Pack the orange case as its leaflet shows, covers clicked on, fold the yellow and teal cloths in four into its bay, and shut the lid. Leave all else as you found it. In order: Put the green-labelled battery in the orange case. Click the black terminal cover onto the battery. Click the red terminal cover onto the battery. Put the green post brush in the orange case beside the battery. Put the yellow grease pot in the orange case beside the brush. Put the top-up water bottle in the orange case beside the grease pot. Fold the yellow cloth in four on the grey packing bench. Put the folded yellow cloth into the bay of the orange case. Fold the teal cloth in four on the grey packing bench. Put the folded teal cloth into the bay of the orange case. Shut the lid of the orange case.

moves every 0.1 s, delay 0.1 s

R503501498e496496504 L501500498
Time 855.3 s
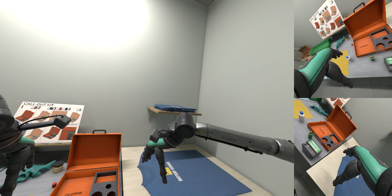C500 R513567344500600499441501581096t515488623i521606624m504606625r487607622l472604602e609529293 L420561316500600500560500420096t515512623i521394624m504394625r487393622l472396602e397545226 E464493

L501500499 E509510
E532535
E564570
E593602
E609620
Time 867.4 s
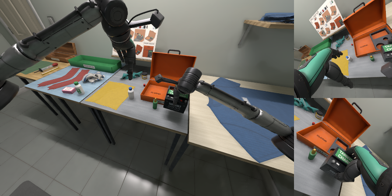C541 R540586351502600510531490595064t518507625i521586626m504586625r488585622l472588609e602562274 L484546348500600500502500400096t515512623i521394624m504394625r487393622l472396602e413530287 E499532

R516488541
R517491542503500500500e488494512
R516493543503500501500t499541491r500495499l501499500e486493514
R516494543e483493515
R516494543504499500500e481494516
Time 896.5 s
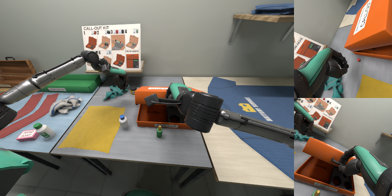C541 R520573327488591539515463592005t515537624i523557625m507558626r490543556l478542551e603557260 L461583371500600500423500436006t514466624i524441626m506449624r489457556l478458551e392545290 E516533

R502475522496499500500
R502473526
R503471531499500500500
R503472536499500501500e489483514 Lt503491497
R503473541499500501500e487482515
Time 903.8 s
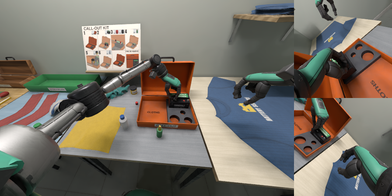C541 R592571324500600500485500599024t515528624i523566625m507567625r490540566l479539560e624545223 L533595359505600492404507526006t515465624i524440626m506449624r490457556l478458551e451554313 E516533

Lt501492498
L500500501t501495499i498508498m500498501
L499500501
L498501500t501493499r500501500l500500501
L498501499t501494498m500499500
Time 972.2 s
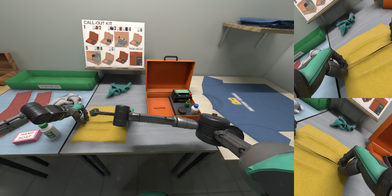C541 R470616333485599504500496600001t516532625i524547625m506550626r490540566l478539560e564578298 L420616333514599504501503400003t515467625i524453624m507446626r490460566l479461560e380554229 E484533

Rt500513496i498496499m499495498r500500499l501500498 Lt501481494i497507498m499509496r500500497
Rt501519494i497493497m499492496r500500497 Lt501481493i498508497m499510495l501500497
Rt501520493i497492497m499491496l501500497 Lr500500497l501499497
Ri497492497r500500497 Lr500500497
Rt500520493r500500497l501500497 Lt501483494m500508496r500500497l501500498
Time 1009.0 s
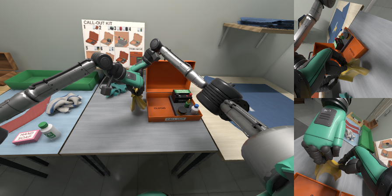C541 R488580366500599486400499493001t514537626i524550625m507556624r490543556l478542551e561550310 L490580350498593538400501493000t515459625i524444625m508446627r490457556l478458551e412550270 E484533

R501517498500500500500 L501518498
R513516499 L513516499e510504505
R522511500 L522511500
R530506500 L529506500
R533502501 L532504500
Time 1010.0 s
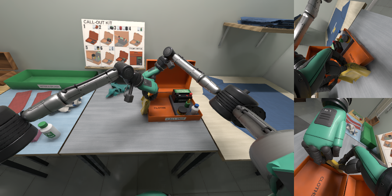C541 R507588367500599486400500493001t514537626i524550625m507556624r490543556l478542551e573554307 L508588351499593537400501494000t515459625i524444625m508446627r490457556l478458551e423552275 E484533

R529512500500499497500 L529511500501501498500e525504506
R520508499 L519508499e517502504
L508503498
L502500498500500499500
L500500498
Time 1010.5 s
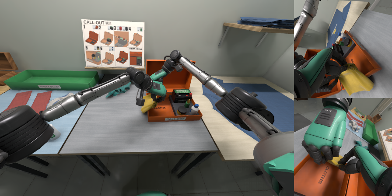C541 R516592368503599486400502493001t514537626i524550625m507556624r490543556l478542551e578555305 L518592352501593538400503495000t515459625i524444625m508446627r490457556l478458551e431554277 E484533

hold
hold
hold
hold
hold
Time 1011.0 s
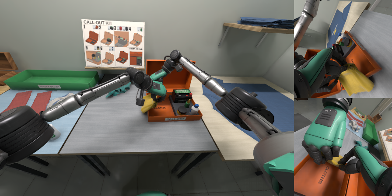C541 R516592368503599486400502492001t514537626i524550625m507556624r490543556l478542551e578555305 L518592352502593538400504495000t515459625i524444625m508446627r490457556l478458551e431554277 E484533

R509508499501500498500 L509508498500501499500
R518517500501500496500 L518517499500501497500
R524523500500499495500 L523523499500502495500
R523523500500499495500 L522522500501502495500
R520522500501499495500 L520523499501502495500e518510499
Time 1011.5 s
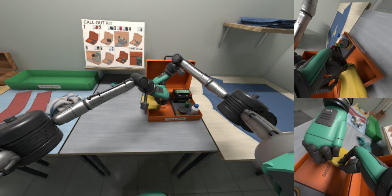C541 R523599368508599486401507492001t514537626i524550625m507556624r490543556l478542551e580556304 L524598352507592537400509497000t515459625i524444625m508446627r490457556l478458551e435557277 E484533

R518522499501499495500 L518523498501502495500e517506500
R517522499501499494500 L517523498501502494500e516505500
R516522499501499493500 L517522498501502494500e517508499
R514520500501499493500 L514520499500502493500e516509498
R511517499500499493500 L511517498500502493500e515510497
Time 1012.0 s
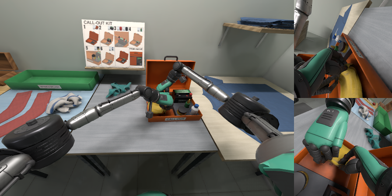C541 R531609369517598488402516491001t514537626i524550625m507556624r490543556l478542551e582558303 L533609353516591538401517500000t515459625i524444625m508446627r490457556l478458551e442561277 E484533

R506510499 L506511498e511507498
R502503498 L503504497501501498500e508504499
hold
R501500498501500500500
hold
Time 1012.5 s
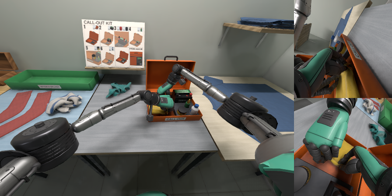C541 R535613369524596488403522490001t514537626i524550625m507556624r490543556l478542551e581559303 L536613353523590538403523503000t515459625i524444625m508446627r490457556l478458551e445563277 E484533

hold
hold
Rt502521492i498493497m499495498r499500501 Lt501483493i499505498m497510495l500500501
R500499498t502509496i500502500m499501500r499499502l500499501 Lt500494497i499499499m498501497r500500503l501501503
Rt501496498i500512500m500507501r500498505l500499504 L500499497t500508499i500493500m499492498r500502505l501502507
Rt501491499i501515500m500509501r500498508l501498505 Lt501512500i500491501m500488499r500503508l500502504
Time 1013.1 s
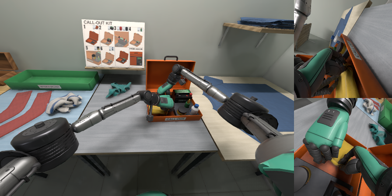C541 R535613369524596488403523490002t514537625i524551626m506557624r490542557l478541552e581559303 L536613353523590538403523503000t514459625i523443624m506446626r490457558l478459553e445563277 E484533

Rt500489500i499510498m500508501r500499507 Lt500514500i500491501m500488500r500502506
Rt500493500i500509499l500500502 Lt500508500i500496500m500494500r500501505l500500502
Rt500498500i500503500m500501500r500500502l500500502 Li500499500m500499500r500500502
hold
Rr500500501 Ll501500502
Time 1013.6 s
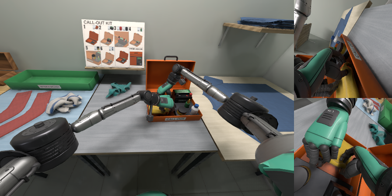C541 R535613369524596488403523490023t515528624i524565625m506566625r490540565l478540557e581559303 L536613353523590538403523503023t515472624i523434625m506434625r490460566l478461557e445563277 E484533

R500498498l500500501 L500498498
R500496498 L500496498
R500494498500500501500 L500493498500500501500
R501491497500501503500 L499490498500499503500
R501486497500501505500l501499501 L499486498500498505500
R501478498499501507500 L500478497500497507500
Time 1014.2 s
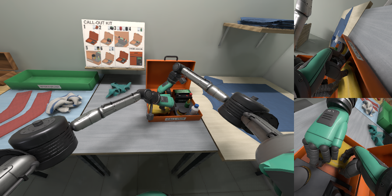C541 R534611369522597488403521490022t515528624i524565625m506565625r490540566l478540559e582558303 L536611353521590538402522502023t515472624i523435625m506435625r490460566l479461559e444561277 E484533

R500468498499501510500 L501468497499496510500
R500460498499502512500 L501460497499495512500
R501457497499502513500 L501456498499495512500t500499500
R501466497499501511500 L500465498499496510500e513470504
R501482498 L500481498
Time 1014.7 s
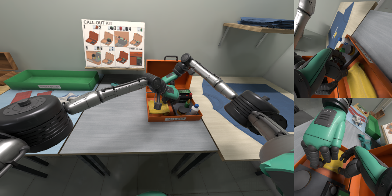C541 R534595369505599486400504492022t515528624i524565625m506565625r490540566l479539559e586555302 L536595353503593538400505495023t515472624i523435625m506435625r490460566l479461559e446546281 E484533

hold
hold
hold
hold
hold
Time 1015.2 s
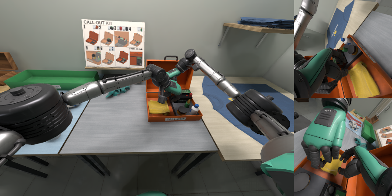C541 R534590369500599486400499492022t515528624i524565625m506565625r490540566l479539559e586555302 L535590353498593537400501493022t515471624i523435625m506435625r490460566l479461559e447541282 E484533

L500500497
L500500497
hold
hold
R516493499502513499500e514497493
R531486500504526498500e534495482
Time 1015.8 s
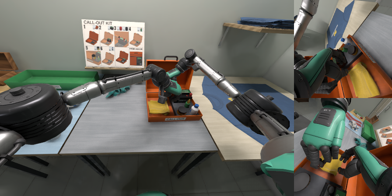C541 R534590369500599486400499493022t515528624i524565625m506565625r490540566l479539559e586555302 L535590353498593537400501493022t515471624i523435625m506435625r490460566l479461559e447541282 E484533

R542482501505534498500e542493475 L501500497
R541482501505534499500e537492474
R540482501505533498500
R539483501505533498500
R539483501505533498500
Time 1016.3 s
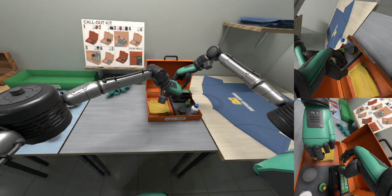C541 R553581371499600495412501548022t515528624i524565625m506565625r490540566l479539559e607550288 L536590352498593537400501493022t515471624i523435625m506435625r490460566l479461559e447541282 E484533

R537484501505531498500
R524489500503520499500
R510496499
hold
hold
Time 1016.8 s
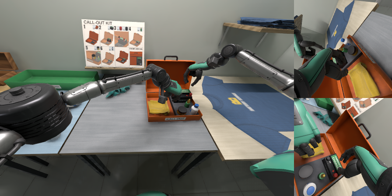C541 R566576372500600500435500576022t515528624i524565625m506565625r490540566l479539559e617544277 L536590353498593537400501493022t515471624i523435625m506435625r490460566l479461559e447541282 E484533

hold
hold
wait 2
R500501498
hold
hold
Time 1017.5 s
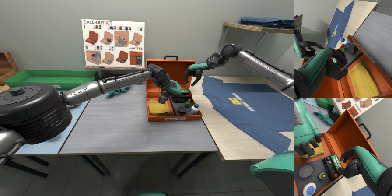C541 R565576372500600500434500575022t515528624i524565625m506565625r490540566l479539559e617544277 L536590352498593537400501493022t515471624i523435625m506435625r490460566l479461559e447541282 E484533

hold
R500500498 L484502503500489495500t500506500i500494500m500494500
L467503509499479490500t500509500i500491500m500491500
L456504513498473486500
L458504511498473486500t500505500
L459505511498473486500
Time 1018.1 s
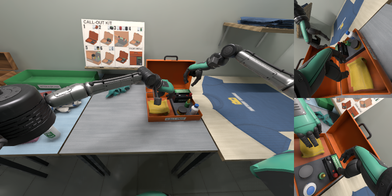C541 R565576372500600500434500575022t515528624i524565625m506565625r490540566l479539559e617544277 L525591356501593536405512471037t515479624i523427625m506427625r490460566l479461559e436542280 E484533

L460505511498473487500
L460505511498472486500
L459505511498472486500
L459505512498473486500e482520488
L459505512499473487500e486520488
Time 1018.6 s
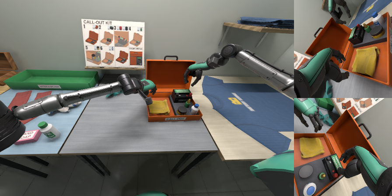C541 R565576372500600500434500575022t515528624i524565625m506565625r490540566l479539559e617544277 L505593362507594535435531431040t515481624i523426625m506426625r490460566l479461559e420548275 E484533

L460504512499473487500e489520489
L459506511498472487500
L459505512498472487500
L459505512498473487500
L460504511498473486500
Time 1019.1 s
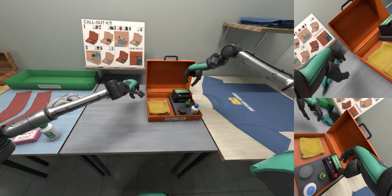C541 R565576372500600500434500575022t515528624i524565625m506565625r490540566l479539559e617544277 L484595369512592536482538409040t515481624i523426625m506426625r490460566l479461559e412558268 E484533

L459504511499473486500
L460505511499473487500e505509498
L460505512498473487500e507506501
L460504512498473487500e509505503
L460505511498473487500e511506505
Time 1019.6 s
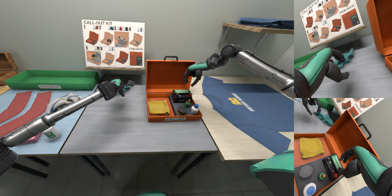C541 R565576372500600500434500575022t515528624i524565625m506565625r490540566l479539559e617544277 L464598376516590541534534412040t515481624i523426625m506426625r490460566l479461559e412564265 E484533

L460505511499472487500e513503507
L460505511499472487500
L460504511498473487500
R501500498 L462506510498475487500
L472513507499480490500
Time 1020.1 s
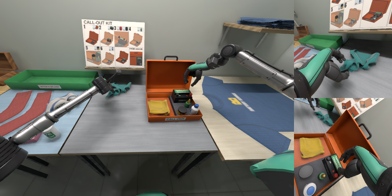C541 R565576372500600500434500575022t515528624i524565625m506565625r490540566l479539559e617544277 L445599382516588545574520435040t515481624i523426625m506426625r490460566l479461559e416566267 E484533

L483520504499487494500
L493515501
hold
hold
hold
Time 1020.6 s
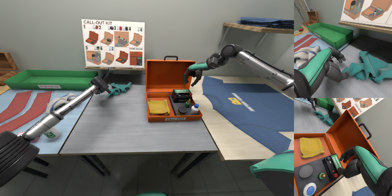C541 R565576372500600500434500575022t515528624i524565625m506565625r490540566l479539559e617544277 L435606385516587548589508455040t515481624i523426625m506426625r490460566l479461559e420567268 E484533

hold
L500510498
L499521498
L499526498
L499522498
L500517498
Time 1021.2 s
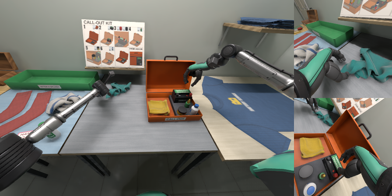C541 R565576372500600500434500575022t515528624i524565625m506565625r490540566l479539559e617544277 L434612386516587547589508455040t515481624i523426625m506426625r490460566l479461559e421569268 E484533

L500512497
L501507498
L500506498500499500500e507496505
hold
Lt498502501
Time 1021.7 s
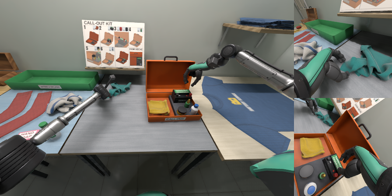C541 R565576372500600500434500575022t515528624i524565625m506565625r490540566l479539559e617544278 L434616386516586548589509455039t516479624i523426625m507425625r490460566l479461559e422570268 E484533

hold
Lt499496500i500505500m500504500
L500505499t499496500
Li500505500m500504500
Lt499496500i500505500m500504500
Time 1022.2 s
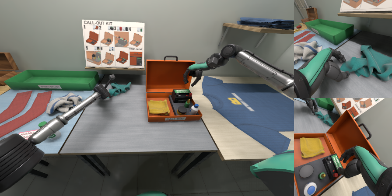C541 R565576372500600500434500575022t515528624i524565625m506565625r490540566l479539559e617544278 L434616386516586548589508455036t516479624i523429625m507427625r490460566l479461559e422570268 E484533

L500504498t499496500i500505500m500504500
Lt499495500i500505500m499504501
Lt498495500i500505500m499504500
Lt498495500i500505500m499505500
Lt499495500i500505500
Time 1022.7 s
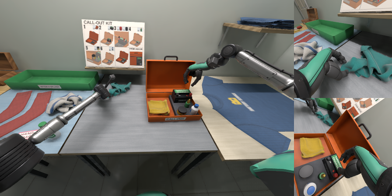C541 R565576372500600500434500575022t515528624i524565625m506565625r490540566l479539559e617544277 L434616386515586548589509455024t516473625i524437625m507430625r490460566l479461559e422570268 E484533

Lt499495500i500505500m500505500
Lt500495500i500505500
Lt500495500i500505500m499505500
Lt500495500i500506500m499506500
Lt500495500i500506500
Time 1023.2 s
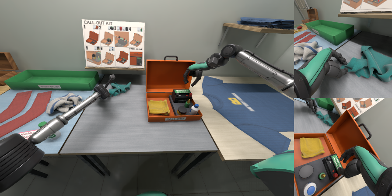C541 R565576372500600500434500575022t515528624i524565625m506565625r490540566l479539559e617544277 L434616386515586549589509456013t515466625i524445626m507432626r490460566l479461559e422570268 E484533

Lt500495500i500506500
Lt500495499i500506498m499507499
Lt500494499
Li500502499m499507499
Lt500498499m499507499
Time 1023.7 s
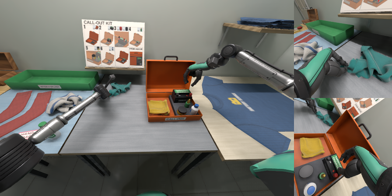C541 R565576372500600500434500575022t515528624i524565625m506565625r490540566l479539559e617544277 L434616386515586549589510456005t514463625i524452625m507434626r490460566l479461559e422569268 E484533

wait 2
Lm499506499
R494500497498501502500t500494500i500506500m500506500 L502498497
R484498494495502505500t500491500i500509500m500509500 L502484497t501498500
R475496492492502508500 L502466496500502500500m500505500
R471494491491502510500 L503451491501506503500m500504500
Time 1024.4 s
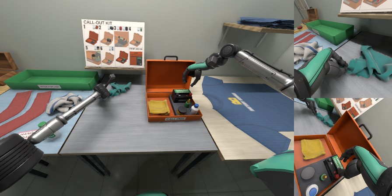C541 R563576371497600497435500576031t515524624i524570625m506570625r490540566l479539559e616544278 L434614385515586548589509456002t514464625i524453625m506441625r490460566l479461559e421569268 E484533

R471494490491502510500 L505445486501509505500m500504500e480485497
R471495490491502510500 L507441482501512506500m500505500e478483496
R472495490491503510500 L508439480501514507500m500504500e479481495
R472495490491503510500 L509438479502514508500m500505500e481480495
R472495490491502510500 L509438479502514508500m500505500e484479497
